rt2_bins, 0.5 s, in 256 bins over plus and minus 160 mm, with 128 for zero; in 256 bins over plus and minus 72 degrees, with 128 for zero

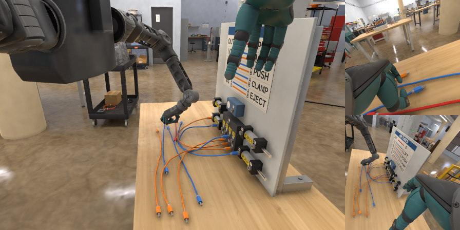R 511 -243 513, -17 7 -98, 39 92 0, 96, tips 15 -12 123, 21 106 124, 4 106 125, -13 107 122. L 199 458 53, -11 25 -96, 91 42 0, 9, tips 17 -30 106, 18 -64 108, 7 -44 74, -10 -40 66. Base. Camera 478 -629 575, -22 90 -38, 97 24 0

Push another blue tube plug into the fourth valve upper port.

0 128 128 128 128 128 128 0 128 128 128 128 128 128 128 128 128 128 128 128 124 131 112 128 128 131 229 128 128 128 128 128 128 128 128 128 128 128 128 128 128 128
